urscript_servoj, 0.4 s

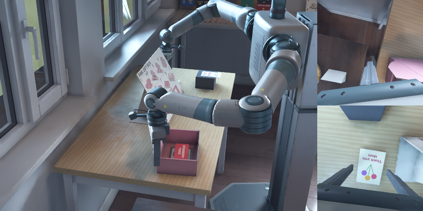R joints 95 77 -123 93 90 -62 -143, 493 -601 40, 0 1 -100, 36 93 0, 128. L joints 75 65 -81 99 83 -87 40, 576 451 133, 0 0 -100, 9 -100 0, 0. Torso joints 709. Base. Camera 607 1738 1000, -3 -90 -44, -100 3 0
servoj([1.6657, 1.3423, -2.1497, 1.6213, 1.5726, -1.0794, -2.5027]) # right
rq_move(0) # right
servoj([1.3146, 1.1296, -1.4100, 1.7322, 1.4504, -1.5140, 0.6910]) # left
rq_move(255) # left
set_torso([0.709])
set_base([0.000, 0.000, 0.0000])

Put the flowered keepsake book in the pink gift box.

servoj([1.6002, 1.3153, -2.1560, 1.5879, 1.5712, -1.0068, -2.5054]) # right
rq_move(247) # left
set_base([0.000, 0.000, 0.0001])
